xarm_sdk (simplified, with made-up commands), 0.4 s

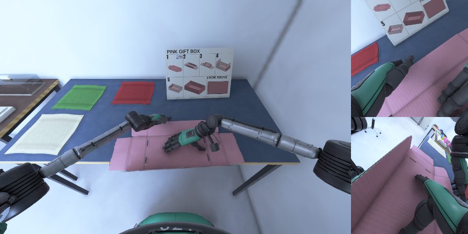R 414 -50 -6, -5 0 -100, -1 100 0, 96, tips 16 -37 105, 26 140 101, 5 151 105, -17 141 102, -31 125 84. L 525 73 12, -4 -25 -97, -99 13 1, 0, tips 64 -96 79, 23 -81 105, 5 -84 111, -13 -78 105, -31 -68 91. Base. Head 0 44. Camera 110 0 576, 67 0 -74, 0 -100 0
right.set_servo_cartesian([413.8, -49.6, -5.7, -179.9, -2.8, -179.6])
right.set_gripper_position(850)
right.move_thumb(15.8, -37.4, 104.7)
right.move_index(25.7, 139.8, 101.3)
right.move_middle(5.0, 150.7, 104.6)
right.move_ring(-16.7, 140.9, 101.8)
right.move_little(-31.2, 124.8, 83.7)
left.set_servo_cartesian([524.6, 72.7, 12.0, 179.7, -14.7, -97.6])
left.set_gripper_position(0)
left.move_thumb(63.9, -95.9, 79.5)
left.move_index(23.1, -80.6, 105.5)
left.move_middle(5.0, -84.2, 110.9)
left.move_ring(-13.4, -78.2, 105.3)
left.move_little(-31.2, -68.4, 90.7)
base.move(0.0, 0.0, 0.0)
head.move(0.0, 44.1)

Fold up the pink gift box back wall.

right.set_servo_cartesian([413.9, -51.6, -12.0, -179.3, -3.2, -180.0])
right.move_thumb(15.4, -36.1, 105.9)
right.move_index(25.7, 139.7, 100.7)
right.move_middle(1.2, 144.5, 110.6)
right.move_ring(-16.7, 140.9, 101.5)
right.move_little(-31.2, 125.1, 83.7)
left.set_servo_cartesian([515.2, 71.9, 23.6, 179.7, -14.7, -99.3])
left.move_thumb(64.7, -95.1, 80.0)
left.move_index(23.1, -80.6, 104.5)
left.move_middle(5.0, -84.4, 111.3)
left.move_ring(-13.6, -78.8, 106.1)
left.move_little(-31.9, -68.4, 91.8)
base.move(0.1, 0.1, 0.0)
head.move(0.2, 44.0)
